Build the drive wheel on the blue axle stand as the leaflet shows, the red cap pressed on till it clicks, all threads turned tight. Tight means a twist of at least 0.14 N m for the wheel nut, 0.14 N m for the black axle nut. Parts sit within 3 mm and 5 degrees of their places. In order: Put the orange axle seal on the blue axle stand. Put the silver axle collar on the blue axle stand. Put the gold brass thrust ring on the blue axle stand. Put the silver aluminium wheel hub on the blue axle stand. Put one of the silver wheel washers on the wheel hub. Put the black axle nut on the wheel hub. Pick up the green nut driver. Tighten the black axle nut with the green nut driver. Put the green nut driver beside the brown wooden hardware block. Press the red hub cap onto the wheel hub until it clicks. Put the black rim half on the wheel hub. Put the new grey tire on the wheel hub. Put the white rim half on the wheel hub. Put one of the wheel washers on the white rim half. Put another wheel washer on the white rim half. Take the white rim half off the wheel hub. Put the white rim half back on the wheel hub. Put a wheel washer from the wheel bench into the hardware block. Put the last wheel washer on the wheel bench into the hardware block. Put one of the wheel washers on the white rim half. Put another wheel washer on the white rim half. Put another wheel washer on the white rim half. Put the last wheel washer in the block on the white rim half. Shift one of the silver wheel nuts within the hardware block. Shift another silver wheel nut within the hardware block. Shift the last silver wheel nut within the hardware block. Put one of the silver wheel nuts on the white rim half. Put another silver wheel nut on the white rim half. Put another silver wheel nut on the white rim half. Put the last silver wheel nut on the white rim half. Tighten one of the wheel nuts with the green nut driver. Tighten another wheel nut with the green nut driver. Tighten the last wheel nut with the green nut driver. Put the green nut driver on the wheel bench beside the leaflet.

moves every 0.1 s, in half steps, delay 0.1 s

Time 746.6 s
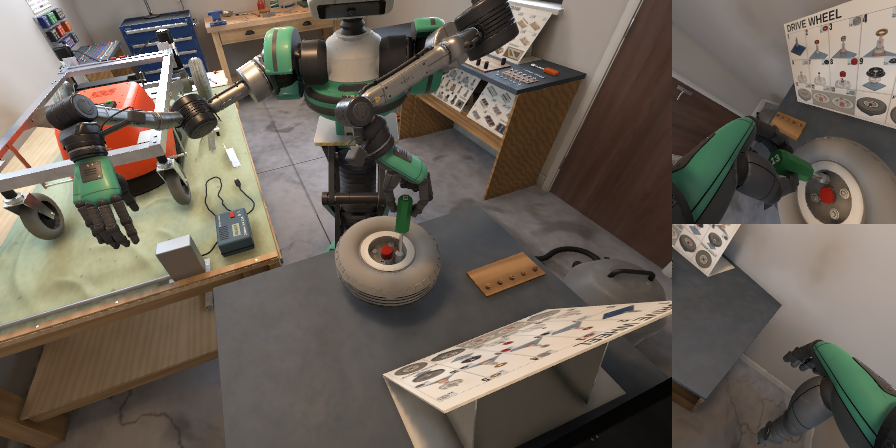C543 R387599367501600500539500408095t515492624i521602626m504602625r488603622l473600604e393586461 L528605373500600500404500528024t515473624i524433625m507434625r490460559l479460553e569537426

L500498500498606500500e582482535
L500498500500606500500r499499499l500499499
L502496502500608498500i499507498l500499499e593506541
L502496502498608500500
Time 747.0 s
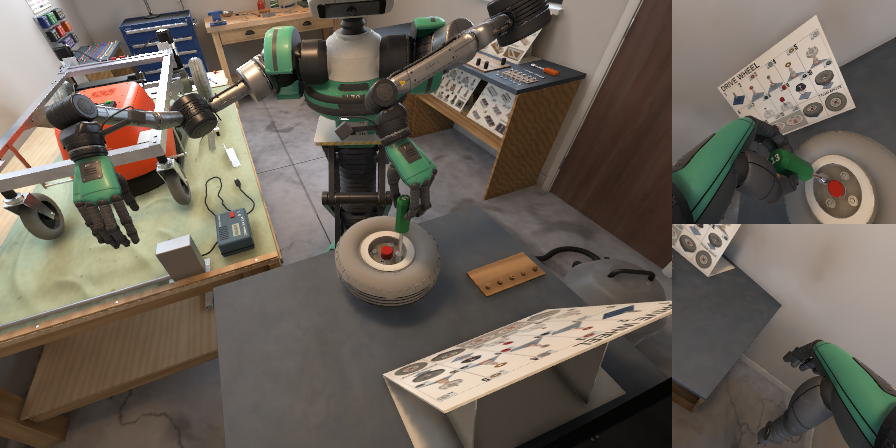C543 R387599367501600500539500408095t515492624i521602626m504602625r488603622l473600604e393586461 L527606373500600501451499587023t515472624i524432625m506435625r490459557l478458551e586534432

L502496500498606500500r500498499e587530543
L502496500500604500500
L502496500500602500500e560540531
L502496498500596502500
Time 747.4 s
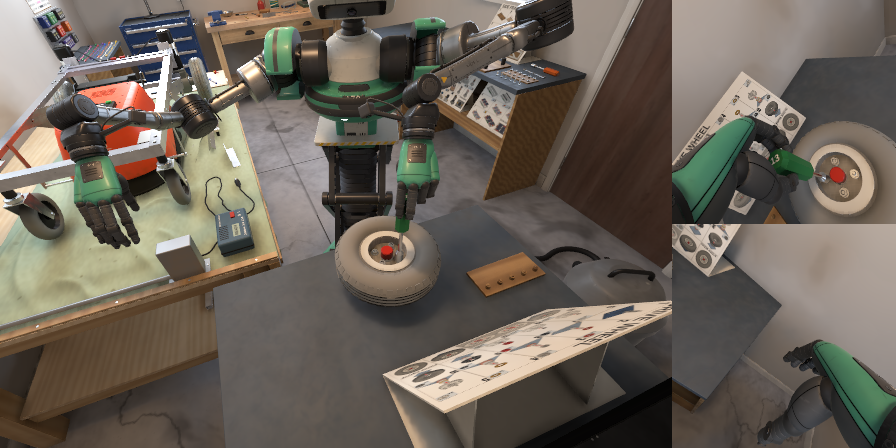C543 R387599367500600500539500408095t515492624i521602626m504602625r488603622l473600604e393586461 L527605374501600501525499597023t515472624i524433625m506435625r490457556l478458551e604539440

L502498496500592502500
L502498498500590502500e520560494
L502498498500590502500e510580480
L502500498502594502500e494580466
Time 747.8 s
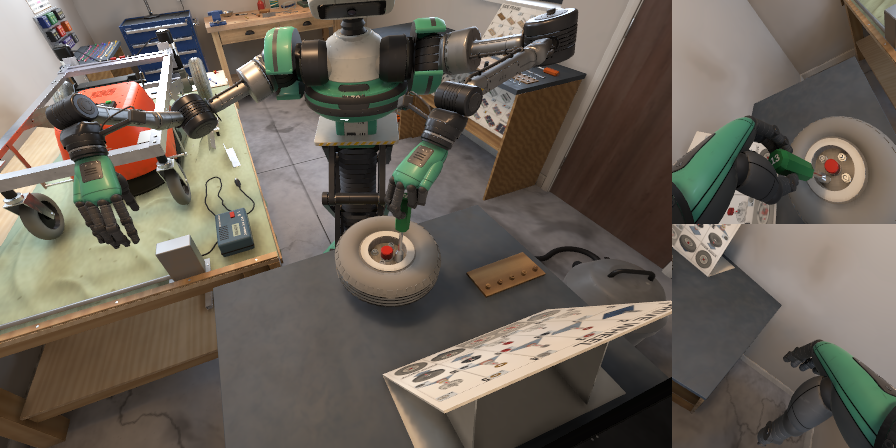C543 R387599367500600500539500408095t515492624i521602626m504602625r488603622l473600604e393586461 L527605374501600500579500561023t515472624i524433625m506435625r490457556l478458551e611549441

L502500498502600500500
L500500500500606500500
L498498500500608500500
L498500502500608500500e415508441
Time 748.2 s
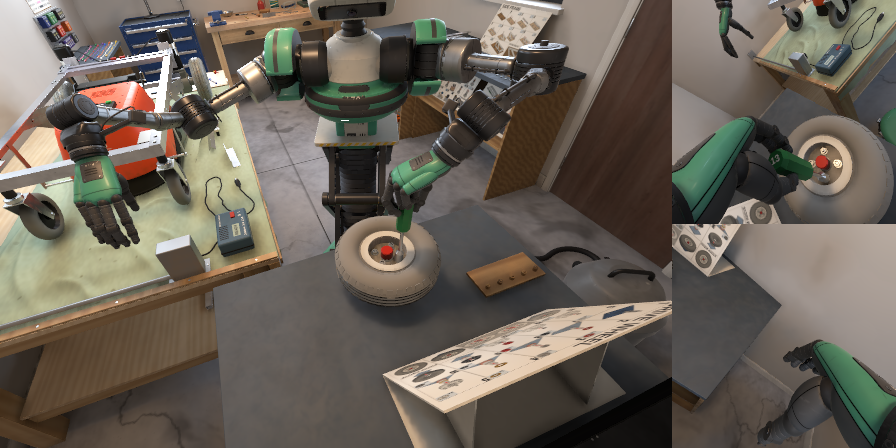C543 R387599366500600500539500408095t515492624i521602626m504602625r488603622l473600604e393587461 L528605373500600500600500493023t515472624i524433625m506435625r490457556l478458551e605562434

L498500502500608500500
L498500502500608498500e391492449
L498502504498608498500
L498500502498604498500e392490467
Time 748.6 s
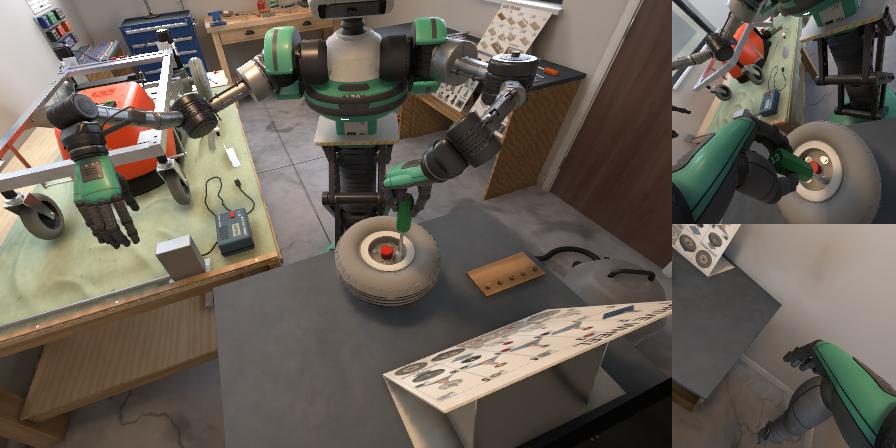C543 R387599367500600500539500408095t515492624i521602626m504602625r488603622l473600604e393586461 L528605373499600500567501426023t515472624i524433625m506435625r490457556l478458551e586563423

L498500502500588496500e406474483
L498500502500572496500e418450493
Re502502498 L502500502498562496500e426436503
L504498498498542498500e448454507
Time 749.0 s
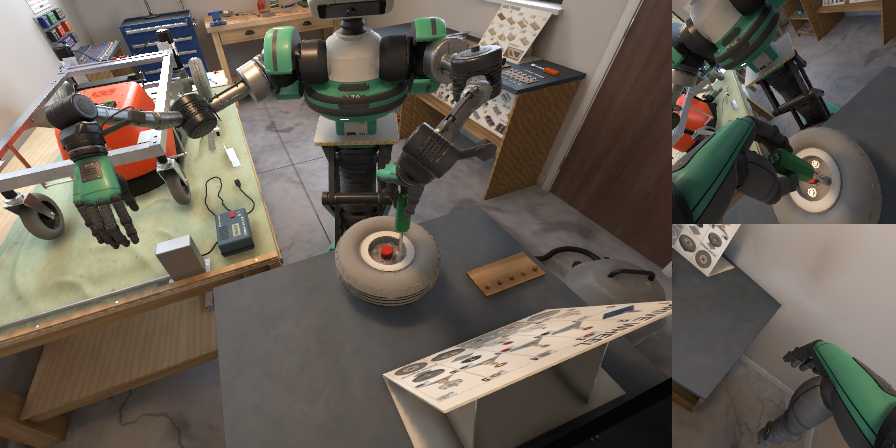C543 R387599367500600500539500408095t515492624i521602626m504602625r488603622l473600604e393586461 L527605374500600500513501401023t515472624i524433625m506435625r490457556l478458551e567558420

L502498498498520498500
hold
L502500500
Lt500489497
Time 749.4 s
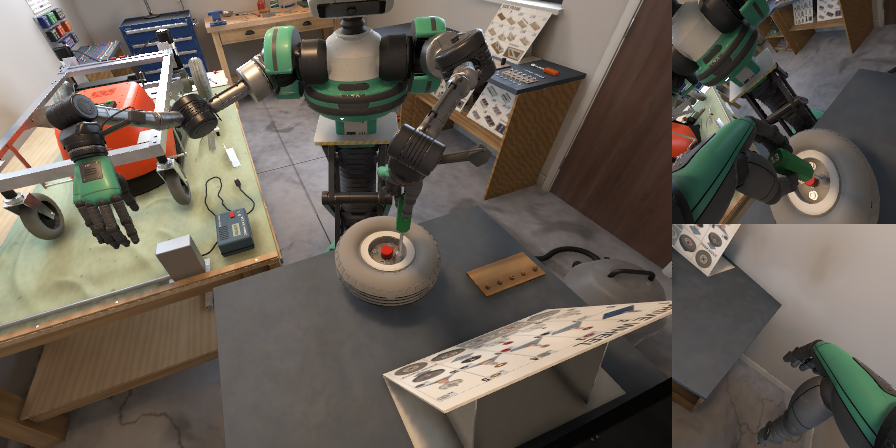C543 R387599367500600500539500408095t515492624i521602626m504602625r488603622l473600604e393586461 L527605374500600500499500400023t515472624i524433625m506435625r490457556l478458551e560552421

Lt500495499i499503499m500503499
L500500500500498500500t501500500i500499500m500499500
Lt500501500
L502500500500496500500t500501500i500498500m500498500
Re500502500 L502500502500466500500t500502500i500498500m500498500e532510500
